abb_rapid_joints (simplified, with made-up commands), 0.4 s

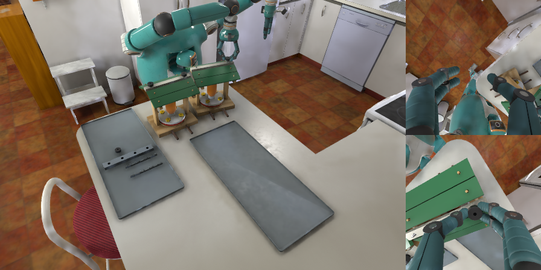R joints 133 21 -78 72 -59 95 -153, 373 128 267, 0 -1 -100, 58 81 0, 16, tips 0 -16 145, 12 16 146, -12 18 146. L joints 152 101 -111 103 -61 110 -18, 343 399 317, 0 0 -100, 65 -76 0, 50, tips 0 34 146, 12 -33 146, -12 -33 146. Torso joints 473. Base. Camera 1319 -614 874, -61 39 -69, 53 85 0
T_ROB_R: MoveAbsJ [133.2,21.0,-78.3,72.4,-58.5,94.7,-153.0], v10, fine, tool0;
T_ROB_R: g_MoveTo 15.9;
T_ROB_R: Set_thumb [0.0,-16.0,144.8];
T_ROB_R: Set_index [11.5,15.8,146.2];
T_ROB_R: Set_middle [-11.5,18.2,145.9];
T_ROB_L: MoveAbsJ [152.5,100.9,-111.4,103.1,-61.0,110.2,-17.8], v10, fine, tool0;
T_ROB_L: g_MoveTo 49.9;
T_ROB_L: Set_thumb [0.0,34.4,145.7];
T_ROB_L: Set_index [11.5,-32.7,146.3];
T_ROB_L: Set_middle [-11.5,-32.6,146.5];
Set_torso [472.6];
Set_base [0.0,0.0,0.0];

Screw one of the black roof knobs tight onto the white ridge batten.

T_ROB_R: MoveAbsJ [136.2,21.4,-83.2,72.6,-54.3,91.3,-113.4], v50, fine, tool0;
T_ROB_R: g_MoveTo 1.0;
T_ROB_R: Set_thumb [0.0,4.6,135.4];
T_ROB_R: Set_index [11.5,1.1,140.7];
T_ROB_R: Set_middle [-11.5,0.1,138.8];
T_ROB_L: g_MoveTo 50.5;
T_ROB_L: Set_thumb [0.0,34.5,145.7];
T_ROB_L: Set_index [11.5,-33.0,146.3];
T_ROB_L: Set_middle [-11.5,-32.4,146.5];
Set_base [-0.1,0.2,0.0];
